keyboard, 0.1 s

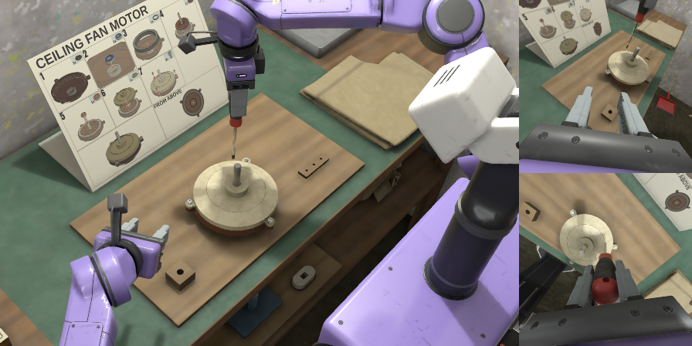R 23 847 905, 4 100 1, -14 0 99, 33. L -115 897 638, 19 56 81, 98 -1 -22, 42. Base. Camera 1924, 6 75 65, 100 -8 0

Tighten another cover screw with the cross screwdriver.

R> a11 s11 q11 x33
